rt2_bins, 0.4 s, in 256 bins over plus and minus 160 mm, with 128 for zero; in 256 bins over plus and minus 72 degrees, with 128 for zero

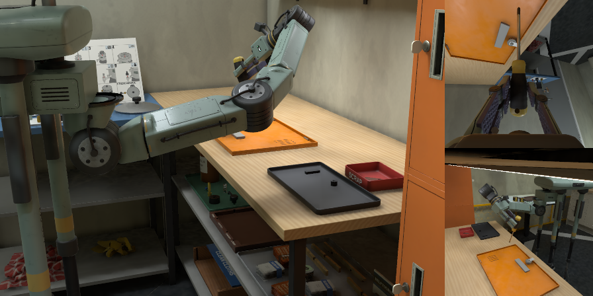R 611 459 230, -54 58 -61, -77 -63 9, 32. Base. Camera 408 -1175 482, 8 95 -29, 100 -9 -2

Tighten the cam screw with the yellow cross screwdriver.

0 124 190 125 155 141 139 252 128 128 128
